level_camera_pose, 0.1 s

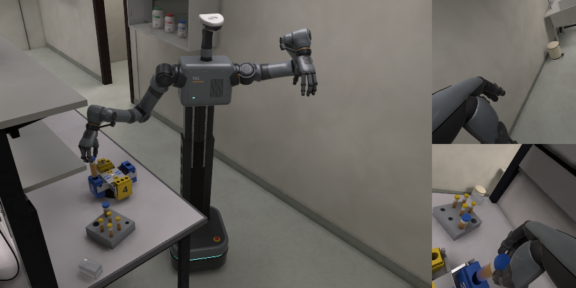R -545 987 1402, 1 100 -1, -29 -1 -96, 27, tips 16 24 123, 25 67 125, 6 68 124, -14 43 56. L 411 580 1446, 0 100 0, -22 0 98, 96, tips 17 13 122, 29 -106 123, 6 -107 125, -18 -107 121. Base. Camera 1238, 3 53 85, 100 -6 0
R364747600501600499471499404027t500500500i500500500m500500500r500500500 L603645611500600500478500598096t500500500i500500500m500500500r500500500 B500500500

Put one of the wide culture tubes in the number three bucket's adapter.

R364747601499600501471500404011t501510498i500494499m500494498r500499500 L603645612
